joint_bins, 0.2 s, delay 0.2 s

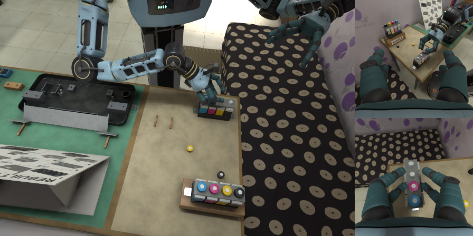R joints 37 27 -60 121 37 -63 104, 426 77 125, 38 65 -66, 86 -51 0, 32, tips 19 -24 131, 19 24 131, -19 24 131, -19 -23 131. L joints -2 53 29 114 -64 86 -138, 421 280 290, 32 -85 -41, -94 -35 1, 112, tips 19 66 131, 19 -66 131, -19 -66 131, -19 66 131. Torso joints 707. Base. Camera 785 -204 679, -48 17 -86, 29 96 3

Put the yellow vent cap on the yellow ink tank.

131 138 138 121 147 135 113 87 128 126 128 128 130 128 128 130 128 128 125 128 128 128 128 128 128 128 128 255 128 128 128 128 128 128 128 128 128 128 128 128 128 128 128 128
